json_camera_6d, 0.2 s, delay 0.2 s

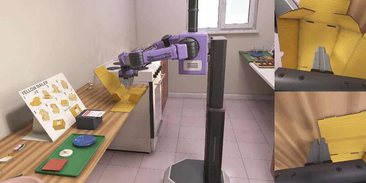R -57 -61 2048, -13 99 2, 96 13 -26, 5. L -75 -35 1756, 6 94 32, -97 -3 26, 0. Base. Camera 1439, -5 -95 -30
{"right": {"position": [-0.057, -0.061, 2.048], "rotation": [0.263, 0.013, 0.965, 0.956, 0.131, -0.262], "gripper": 0.005}, "left": {"position": [-0.075, -0.035, 1.756], "rotation": [-0.253, 0.326, -0.911, -0.966, -0.028, 0.258], "gripper": 0.000}, "base": [0.000, 0.000, 0.000]}

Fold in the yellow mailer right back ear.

{"right": {"position": [-0.126, -0.052, 2.055], "rotation": [0.250, 0.228, 0.941, 0.932, 0.208, -0.298], "gripper": 0.000}, "left": {"position": [-0.067, 0.043, 1.803], "rotation": [-0.257, 0.303, -0.918, -0.965, -0.037, 0.258], "gripper": 0.000}, "base": [0.000, 0.000, 0.001]}
